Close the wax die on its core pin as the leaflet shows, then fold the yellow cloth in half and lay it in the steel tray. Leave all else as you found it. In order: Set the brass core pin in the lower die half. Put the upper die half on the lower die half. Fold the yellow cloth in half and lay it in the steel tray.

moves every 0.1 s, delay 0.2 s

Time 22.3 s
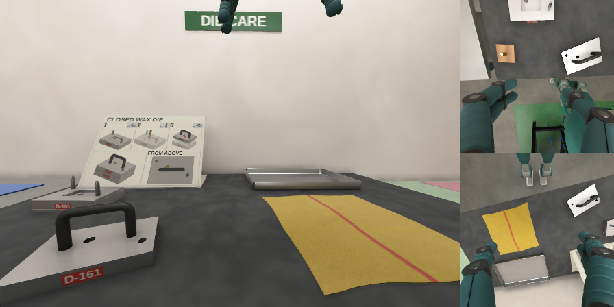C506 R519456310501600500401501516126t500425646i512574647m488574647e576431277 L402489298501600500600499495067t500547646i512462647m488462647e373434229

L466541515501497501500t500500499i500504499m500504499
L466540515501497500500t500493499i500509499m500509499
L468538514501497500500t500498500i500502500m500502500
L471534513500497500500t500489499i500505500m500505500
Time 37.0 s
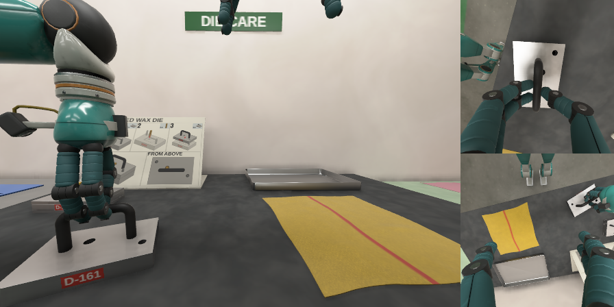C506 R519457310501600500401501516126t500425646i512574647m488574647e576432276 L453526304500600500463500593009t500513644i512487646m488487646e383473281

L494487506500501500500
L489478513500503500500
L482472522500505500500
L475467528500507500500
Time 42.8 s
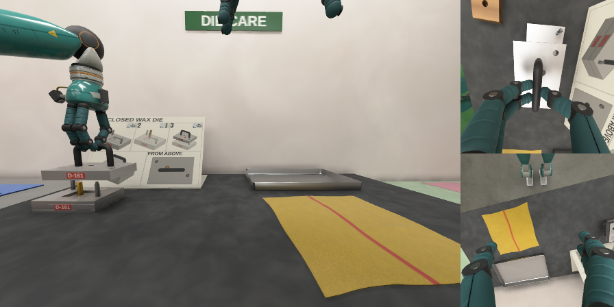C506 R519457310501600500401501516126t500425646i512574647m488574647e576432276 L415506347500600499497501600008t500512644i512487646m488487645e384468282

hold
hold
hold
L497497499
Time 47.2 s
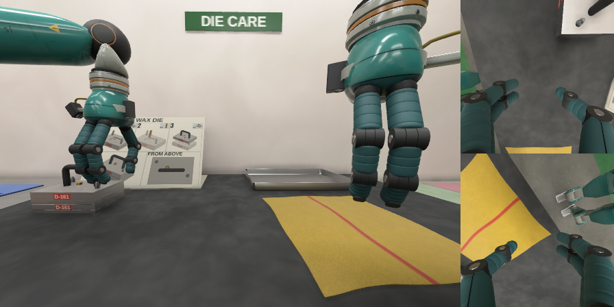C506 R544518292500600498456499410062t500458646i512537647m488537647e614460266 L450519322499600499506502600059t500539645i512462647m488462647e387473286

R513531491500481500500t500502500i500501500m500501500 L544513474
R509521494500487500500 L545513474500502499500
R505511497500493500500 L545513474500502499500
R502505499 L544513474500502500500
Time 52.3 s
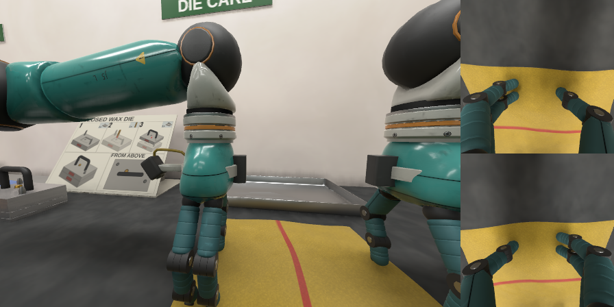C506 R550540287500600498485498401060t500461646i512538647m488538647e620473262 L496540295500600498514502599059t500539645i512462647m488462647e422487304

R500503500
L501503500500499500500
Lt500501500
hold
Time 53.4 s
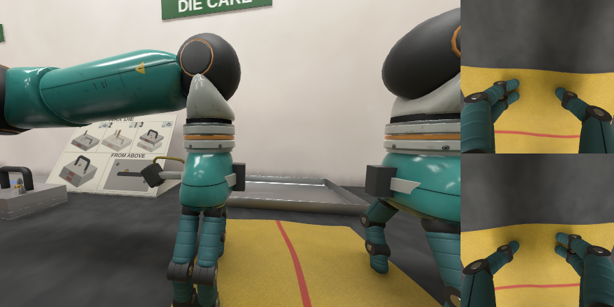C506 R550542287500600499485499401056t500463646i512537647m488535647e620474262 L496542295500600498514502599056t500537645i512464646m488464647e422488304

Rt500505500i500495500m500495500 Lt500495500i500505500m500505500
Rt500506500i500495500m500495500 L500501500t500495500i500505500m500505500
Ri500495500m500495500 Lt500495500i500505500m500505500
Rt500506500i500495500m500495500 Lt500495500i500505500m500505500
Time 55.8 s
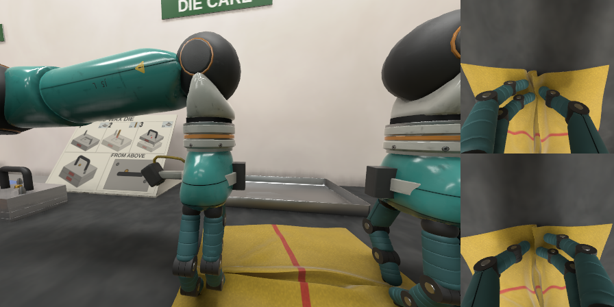C506 R550542287500600498485498401012t500481643i512517645m488504644e620474262 L496542295500600499514501599009t500510646i512478646m488491647e422488304

Rt500503500i500497500 Lt500498499m500502499
Ri500497500m500497500 Lt500495498i500503499m500504498
Rt500503500i500497499m500497499 Lt500491497i500505499m500507497
Rm500497499 Lt500491496i500506498
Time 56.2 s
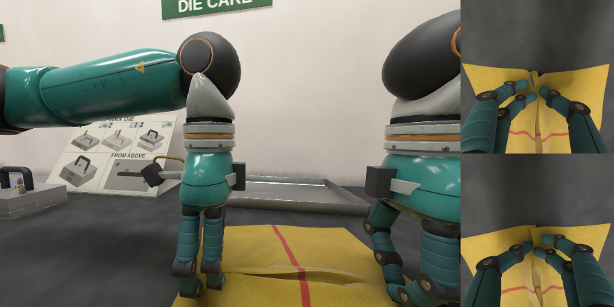C506 R550542287500600498485498401006t500484643i512513645m488501644e620474262 L496542295500600498514502599009t500511646i512478646m488492647e422488304

Rt500503500i500497500m500497500 Lm500508497
Rm500497500 L500501500t500494498i500503499
R500499500i500498500 L500500500
R500498500t500503499i500497500m500496499 L500499500
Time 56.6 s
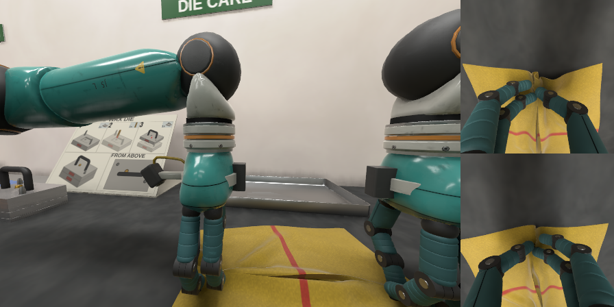C506 R550542287500600498485498401001t500487643i512510644m488498644e620474262 L496542295500600498514502599000t500505643i512484645m488493647e422488304

R499497501t500503499m500496499 L501498500m500508497
R499496501t500503499m500496499 L501496500i500502500
R499494500t500503500i500498500 L501494500m500508497
R500494500 L500494500t500495498
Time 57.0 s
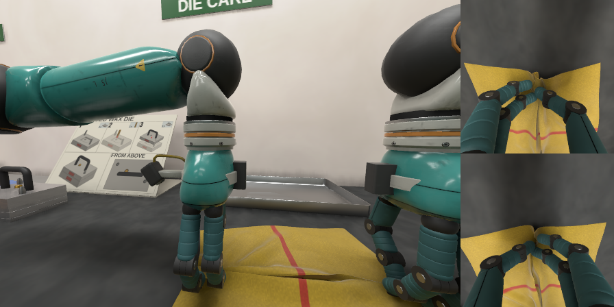C506 R550541287500600498485498401000t500488643i512508645m488496645e620474262 L496541295500600498514502599000t500505644i512484644m488493647e422488304

R500496500t500503499 L500496500m500508497
Rt500504499i500498500
Li500501500m500509497
Ri500498499
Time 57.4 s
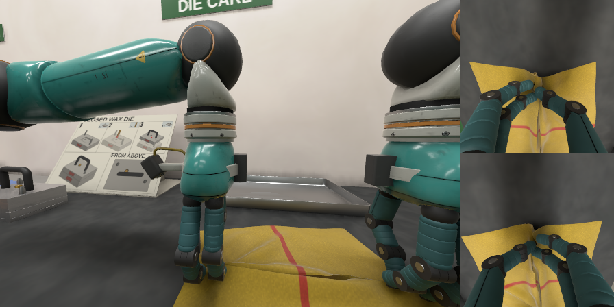C506 R550539287500600498485498401000t500489643i512506645m488496645e620473262 L496539295500600498514502599000t500504644i512486645m488493647e423487304

hold
Lt500494497i500501500
Ri500501500m500498498 Lm500509496
Rt500495501i500509502m500510501
Rt500483502i500522503m500523502
Rt500476502i500523502m500535502 Lt500495498
Ri500521501m500528501
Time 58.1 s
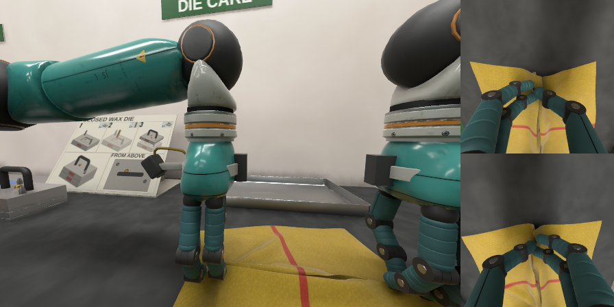C506 R550539287500600498485498401006t500486644i512512646m488504646e620473262 L496539295500600498514502599000t500504643i512487645m488494647e423487304

hold
Rm500508499 Lt500495498
Li500501500
Lm500506498
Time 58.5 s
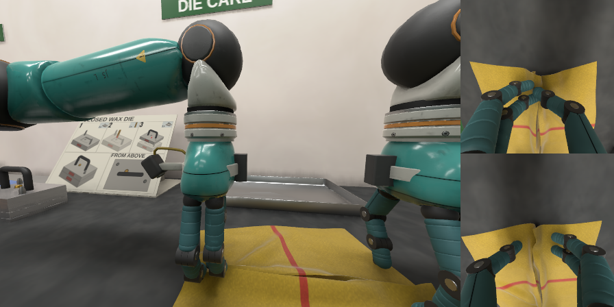C506 R550539287500600498485498401047t500467646i512531647m488531647e620473262 L496539295500600498514502599000t500501643i512487645m488498646e423487304

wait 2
Lt500498499m500505497
Lt500507501i500495501m500496499
Lt500521503i500487502m500487500
Lt500525503i500484502m500475501
Lt500523502m500477501
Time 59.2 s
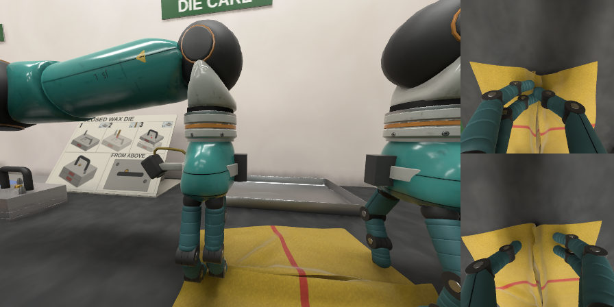C506 R550539287500600498485498401050t500466645i512533647m488533646e620473262 L496539295500600498514502599000t500504643i512486645m488496646e423487304

Lt500513500
hold
hold
Li500499500
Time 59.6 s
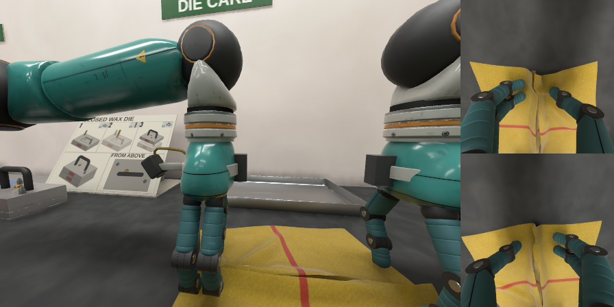C506 R550539287500600498485498401050t500466645i512533647m488533646e620473262 L496539295500600498514502599039t500529646i512472647m488473647e423487304

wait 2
R500501502500499500500 L502501499
R499502504 L503502497500501500500
R499506504 L503505497
R500508502 L501507498
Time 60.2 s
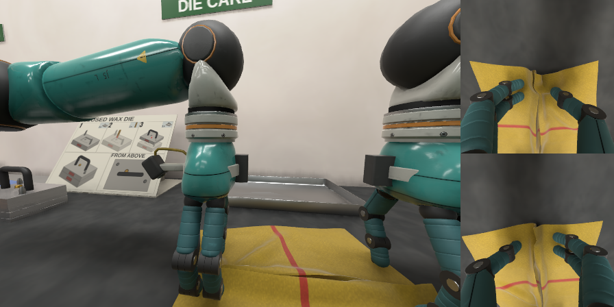C506 R550539288500600498486498401050t500466645i512533647m488533646e620473262 L497539294500600498514502599042t500530646i512471647m488471647e423487304

R500507501 L500507499
R500504501 L500505500
R500503500 L500503500
hold
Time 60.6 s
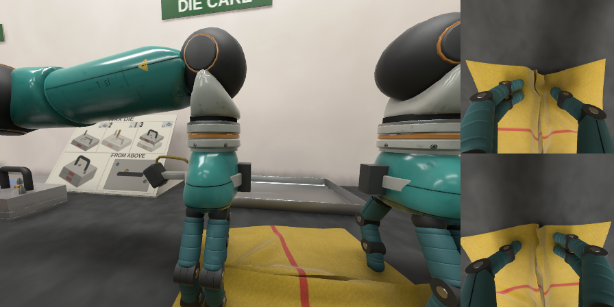C506 R550542289500600498486498401050t500466645i512533647m488533646e619474263 L497542294500600498515502599042t500530645i512471647m488471647e424488304

hold
R500502500
R500501500t500504500i500496500m500496500 L500501500t500496500i500504500m500504500
Rt500505500i500495500m500495500 Li500505500m500505500
Lt500495500m500505500
Rt500505500i500495500m500495500 L500501499t500495500i500505500m500505500
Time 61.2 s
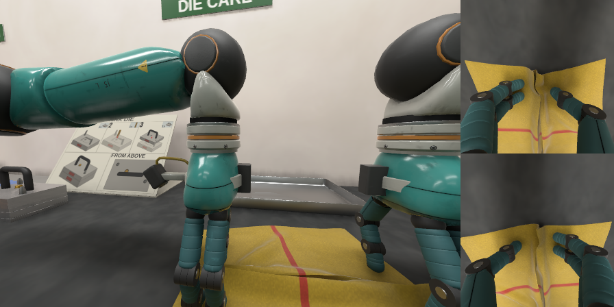C506 R550542289500600498486499401049t500467645i512532646m488532646e619474263 L497542294500600499515501599040t500529645i512473647m488473647e424488304

Rt500505500m500495500 Lt500495500i500505500m500505500
R500501501t500505500i500495500 Lt500495500i500505500m500505500
Rt500505500m500495500 Lt500494500i500505500m500505500
Rt500505500m500495500 Lt500497500i500505500m500505500
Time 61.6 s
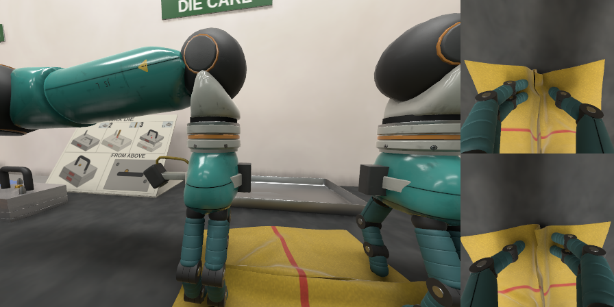C506 R550542288500600498486498401039t500472645i512530647m488527646e619474263 L497542294500600499514501599031t500527646i512478647m488479647e424488304

Rt500505500i500499500 Lt500499499i500505500m500505500
Rt500505500m500495500 Li500505500m500505500
Rt500505500m500495500 Li500505500m500505500
Rt500505500i500499500 Li500505500m500505500
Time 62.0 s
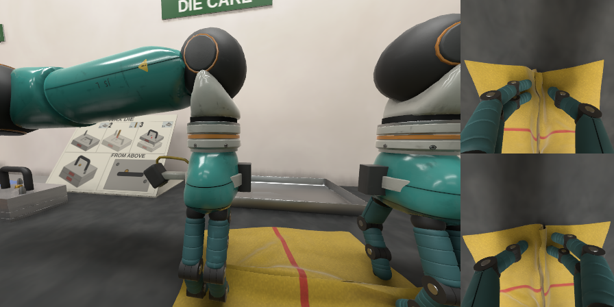C506 R550542289500600498486498401031t500478646i512531647m488521646e619474263 L497542294500600499515501599024t500526646i512484647m488485647e424488304

Rt500506500i500499500m500495500 Lt500499500i500505500m500505500
Rt500506500m500495500 Li500506500m500505500
Rt500506500m500495500 Li500506500m500505500
Rt500507499m500495500 Li500502499m500506500
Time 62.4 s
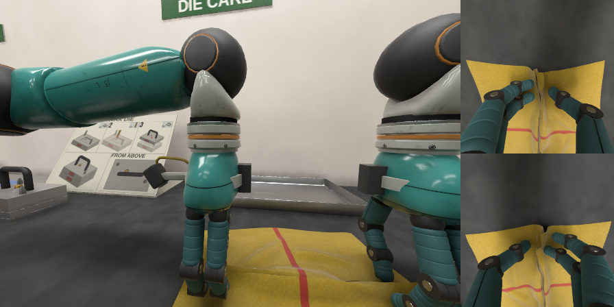C506 R550542289500600498486498401025t500481646i512531647m488517647e619474263 L497542294500600498515502599021t500526645i512487647m488489647e424488304

Rt500507499m500495500 Lm500506500
Rt500507499m500495500 Lt500501500m500506500
Rt500506500m500494500 Lt500499500i500502499m500502499
Rt500505500 Lt500496499i500504499m500504498
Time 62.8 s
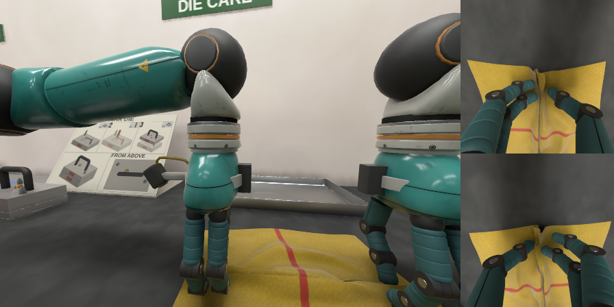C506 R550542289500600498486498401017t500488646i512530647m488513647e619474263 L497542294500600498515502599017t500525645i512489647m488494647e424488304

Rt500506500m500498500 Lt500492498i500506498m500506497
Rt500507499m500498499 Lt500491498i500507498m500506497
Rt500504498i500497500m500494498
Rt500507496i500494499m500491497 Lt500495499i500504499m500504499
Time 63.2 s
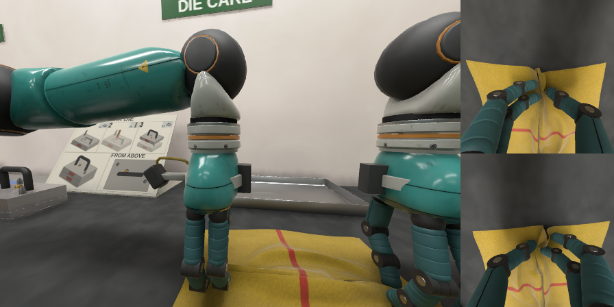C506 R550541289500600498486498401012t500492647i512530647m488512648e619474263 L497542294500600498515502599006t500520644i512494645m488500645e424488304

Rt500509495i500492498m500489496 Lt500496499i500503499m500504499
Li500503499
Lm500504499
Ri500498500 Lt500496499i500503500
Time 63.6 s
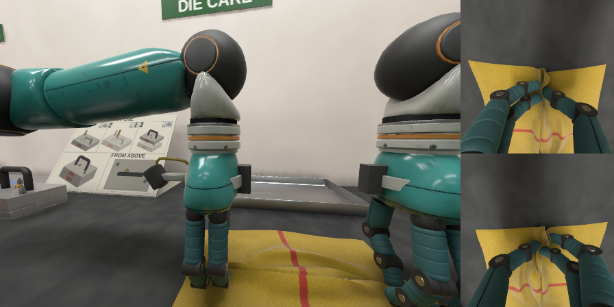C506 R550542289500600498486498401003t500496644i512523645m488510647e619474263 L497542294500600498515502599000t500517644i512497644m488502645e424489304

hold
R500501500 L501499500m500504498
R500500500m500490497 L501498500t500495499i500503499m500505498
R500498500 L501497500
R500496500 L500496500i500503499
R499494500t500506497 L500494500t500495498i500504499
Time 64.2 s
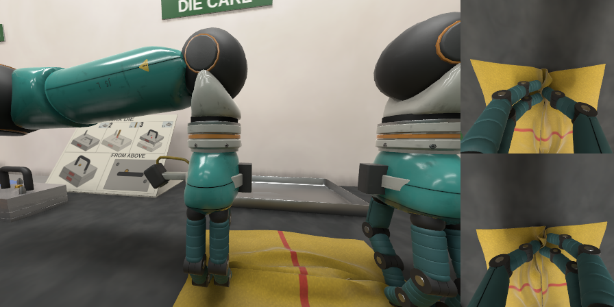C506 R550541289500600498486498401002t500496644i512522645m488510647e619474263 L498541294500600498515502599000t500516644i512498645m488502645e424488304

R499494500t500507497i500499500 L500494500
L501496500
R500499500
Ri500499500m500490496 Lt500494498
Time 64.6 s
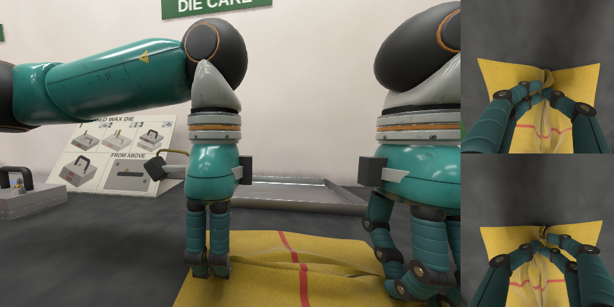C506 R549539289500600498486498401002t500496644i512522645m488509648e619473263 L498539294500600498515502599000t500516644i512499645m488502646e424487304

hold
Rt500508496i500498499m500488495 L500500500t500493498i500504498m500506497
R500498500t500511494i500495498m500486494 L500498500501499500500t500490496i500507497m500508496
R500494500501499501500t500512494 L500495500t500489496
R499488500501498501500i500496499 L500488500501498500500i500507497m500509496
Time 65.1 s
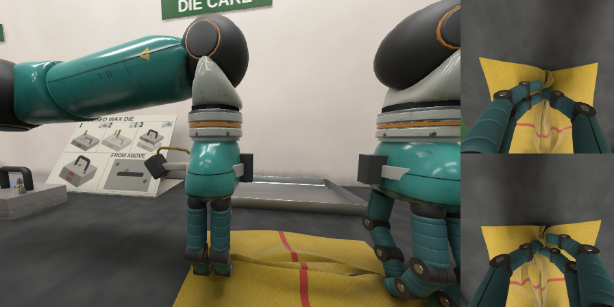C506 R549539289500600498486498401001t500497644i512520645m488509648e619473263 L498539294500600498514502599000t500515644i512500645m488502646e424487304

R499481500501498500500 L501482500501497500500
R499473500500498500500m500485494 L501473500
R499466500500498500500t500512494e499479499 L500467500500498501500e504476503
R500460502501499500500 L501461502e502462502
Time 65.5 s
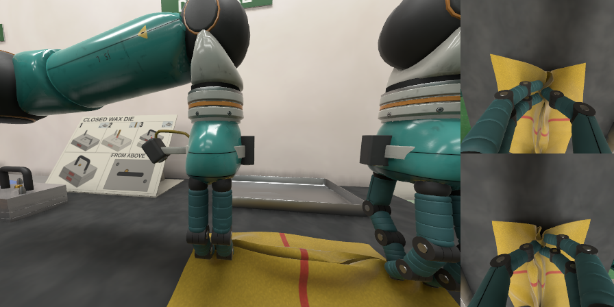C506 R549532289499600500489500401000t500497644i512517644m488510648e619470263 L498533294500600500511500599000t500515644i512501645m488502646e425484305

R501457504 L501457504501500500500e501460500
R502458509502500499500 L502458510503500500500e501465499
R503463516504500499500 L502463517504500500500e500465497
R504469525506500499500i500498500 L504469526506500499500e501471496
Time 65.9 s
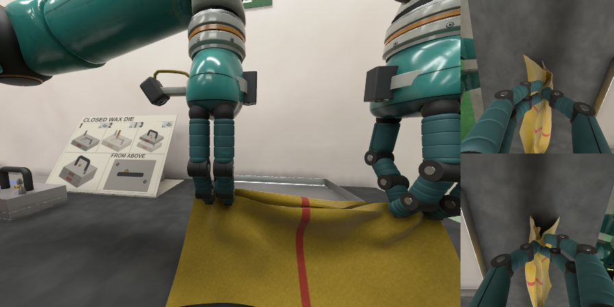C506 R549513291500600502490502401000t500498644i512517644m488510648e618459262 L499513296500600502510498599000t500515644i512501645m488502646e426467306

R505476533507500499500 L506476533507501499500e502481497
R506486541509501499500 L508487541509501499500
R508494546511501498500 L509494547511501498500
R509498549512501498500t500512494m500484493 L509497550512501498500
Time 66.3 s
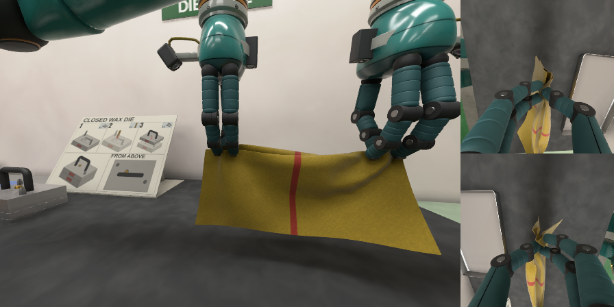C506 R551503302501599510490510401000t500498644i512517644m488510648e617455262 L500503307501599510511490599000t500515644i512501645m488502646e427459304

R509499550513501498500i500498499 L509499551512500498500
R509500550513501498500 L510500552513500498500
R508501551513501499500 L510501552513501498500
R508501551512501499500e491503509 L510501552513501498500
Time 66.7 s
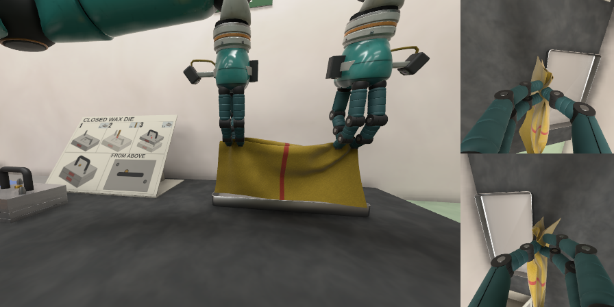C506 R555502324504596527489527404000t500498644i512517644m488510648e614457266 L504502329503596527511473596000t500515644i512501645m488502646e429458305

R509501551513501498500 L510501552513501498500
R509500551513500498500 L510500552513501498500
R509501550513500499500 L510500552513501498500
R508501549513501499500 L510501550513501498500
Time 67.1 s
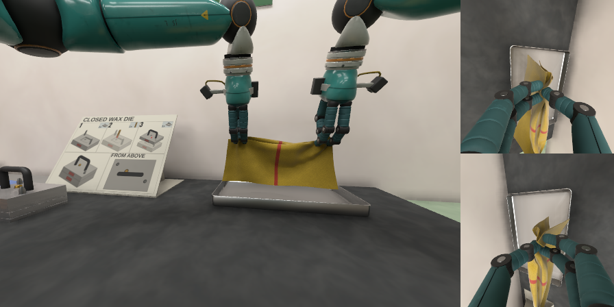C506 R558502346506590543489544411000t500498644i512517644m488510648e610458270 L508502352506590543511456589000t500515644i512501645m488502646e433460306

R507501546512501498500 L509502547512501498500
R506501539510500499500 L508501540510501498500
R505501531508500499500 L506501532508500499500
R504500522506500499500 L505501522506500499500
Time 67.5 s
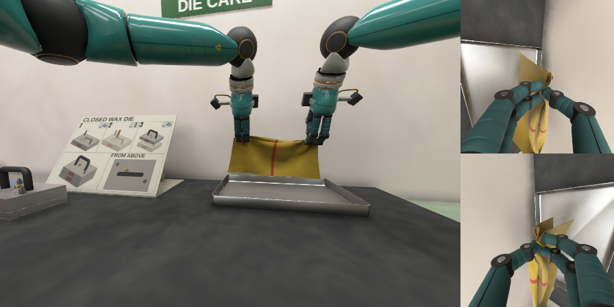C506 R562502368508581558489559420000t500498644i512516644m488510648e603463276 L512502375508580559511441580000t500515644i512501645m488502646e441463307

R502500513504500500500 L503500514504500499500
R501500506
R500500502502500500500
L500501500501500500500
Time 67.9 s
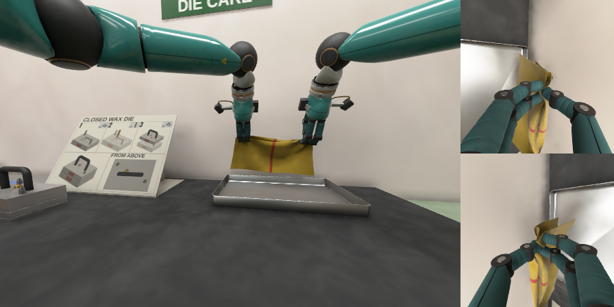C506 R563502375508577563489563423000t500498644i512516644m488510648e601464277 L513502382508577563511436576000t500515644i512501645m488502646e444464307

hold
hold
hold
hold
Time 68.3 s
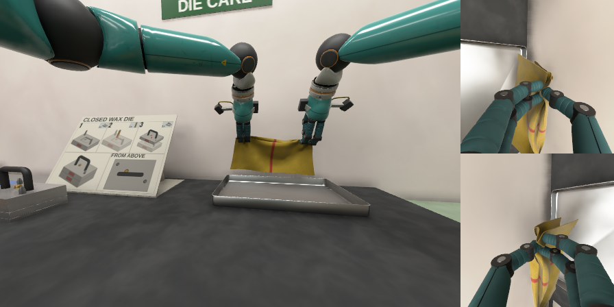C506 R563502375509576564489565424000t500498644i512516644m488510648e601465277 L513502382509576564511435576000t500515644i512501645m488502646e444464307

hold
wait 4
R503504502500499500500 L503503500500499500500
R506509505499497500500 L506508499500497500500
R510517509499495500500 L510517498499495500500
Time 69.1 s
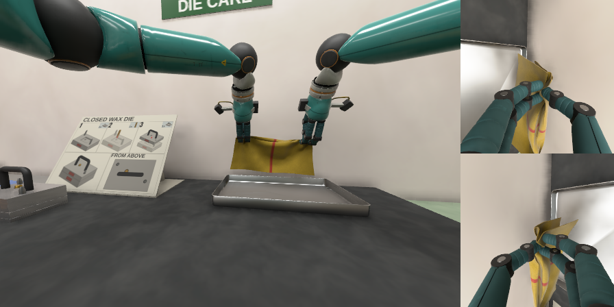C506 R564502376508576564490565424000t500498644i512516644m488510648e601465277 L513502382508576564510435576000t500515644i512501645m488502646e445464307

R513522511500493500500 L512523498499493500500
R512527508500494500500 L511527497499493500500
R509527503499496500500e505510497 L509527495499495500500
R503527493498498500500 L503525491499499500500
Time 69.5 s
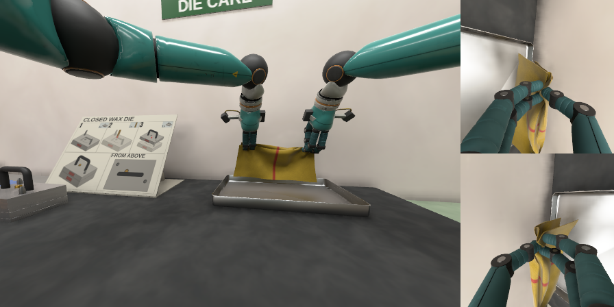C506 R568510379504577564496564423000t500498644i512516644m488510648e602468277 L517510382503577564504436577000t500515644i512501645m488502646e450467307

R500525484498501500500 L499524487498502500500e491508501
R497521478498503500500 L496521483498503500500
R496519474498504500500 L497519480498504500500
R496519473498504500500 L496519480498504500500
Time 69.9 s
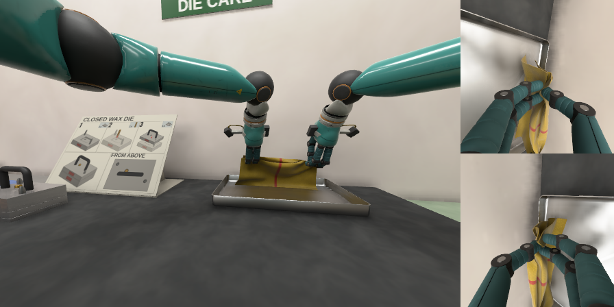C506 R569521375503579562496562422000t500498644i512516644m488510648e605472275 L518521377503578562504438578000t500515644i512501645m488502646e451472307

R495518473498504500500 L496517480498504500500
R495517474498504500500 L495517480497504500500
R495517474498503501500 L496517480498503500500
R496517475498503501500 L496517481498503500500
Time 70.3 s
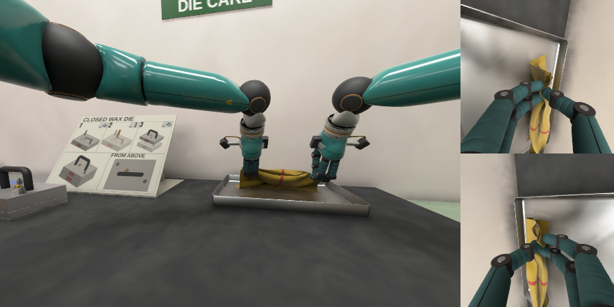C506 R567529363506580560492560420000t500498644i512516644m488510648e610475271 L517529368506580560508440580000t500515644i512501645m488502646e444475307

R496515477498503500500 L497515482498503500500
R497512482498503500500t500506496i500499500m500489495 L497511487t500492497i500501498m500502497
R498508489t500494500i500499502m500499498 L498508492499502500500t500498500i500491501m500490500
R499504495t500486501m500505499 L499504496t500501501i500484502m500483501
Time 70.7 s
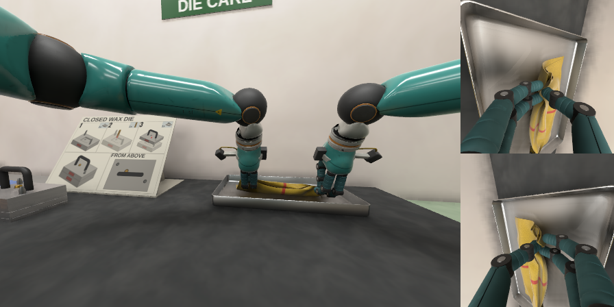C506 R565535353509582557488558419000t500498644i512516644m488510648e613477268 L515535360509582557512442581000t500515644i512501645m488502646e439479307

Rt500485501i500500502m500507499 Lt500503501i500484502m500483501
Ri500500501 Lt500504501
Li500495500
Rt500499500m500501500 Li500499500m500498500
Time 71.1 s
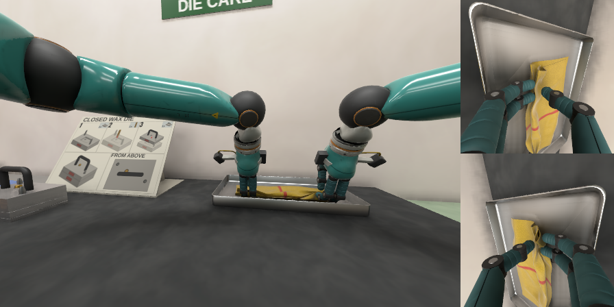C506 R565537351509582557487557419015t500484645i512516646m488515647e614478268 L515537359510582556513443581014t500516645i512485647m488486646e438480307

hold
Rt500498500i500503500m500503500 Lt500503500i500497500m500497500
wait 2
Ri500501500
Rt500496500i500503500m500504500 Lt500504500i500496500m500496500
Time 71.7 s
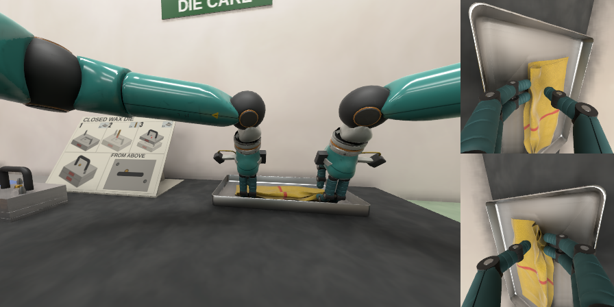C506 R565537351509582557487557419021t500481645i512519647m488519647e614478268 L515537359510582556513443581022t500520645i512481647m488481646e438480307

R500498498t500488500i500511500m500512500 L500498499t500511500i500488500m500489500
R499496497i500511500m500511500 L500496497t500511500i500489500
R499492494 L499492494m500492500
R498488492 L498489492m500495500
R498482490 L498483490i500496500
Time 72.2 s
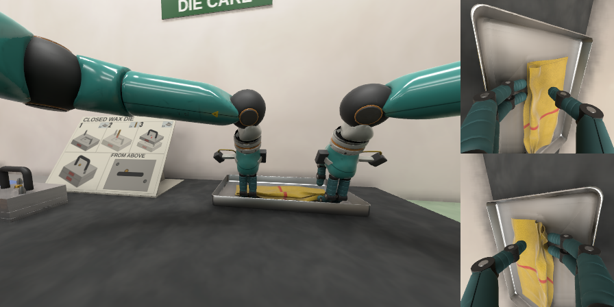C506 R565536350509582557487557419038t500472645i512526647m488527647e614478267 L515536358510582556513443581038t500528645i512473647m488474646e437479307

R498476488 L498475488i500498500
R498467487 L497467486e495478500
R498461485 L497461486m500500501
R497458485e503475494 L497458485500500501500m500501500
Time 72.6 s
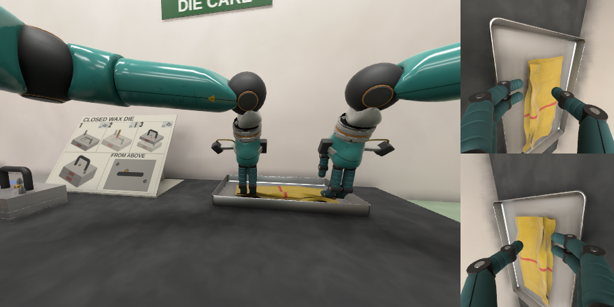C506 R564529346509582557487558419045t500469645i512530647m488530647e616474266 L514528354510582556513443581045t500532645i512469647m488469646e435475307

R498460486 L497460486i500501500m500501500
R498469489 L498469490
R499480493 L499480493
R500490497 L499490497
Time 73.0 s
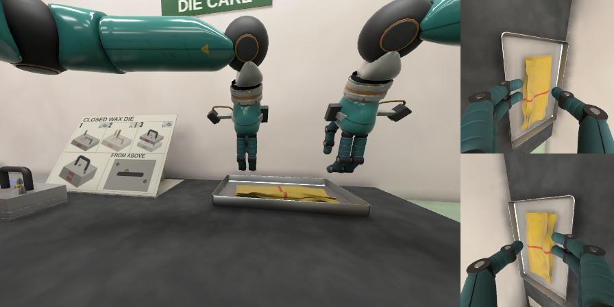C506 R563512340509582557487558419045t500469645i512530647m488530647e618464263 L513511348509582557513442581045t500532645i512469647m488469647e433465306

hold
hold
hold
L501500500
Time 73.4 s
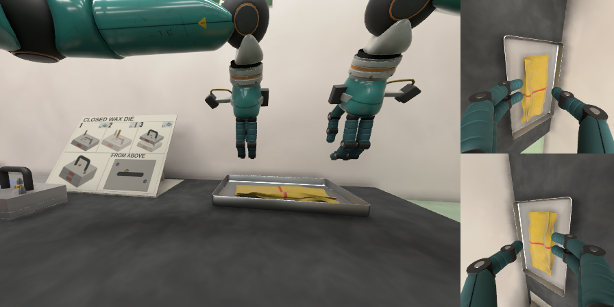C506 R563506338509582557487557419045t500469645i512530647m488530647e619462262 L512506346509582556513443581045t500532645i512470647m488470647e433462306

hold
hold
hold
hold
hold
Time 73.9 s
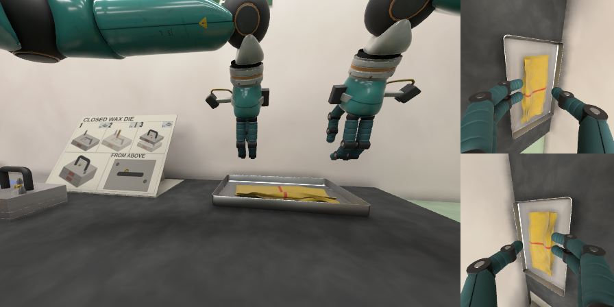C506 R563506338509582557487557419045t500469645i512530647m488530647e619462262 L513506346509582556513443581045t500532645i512470647m488470647e433462306

hold
hold
hold
hold
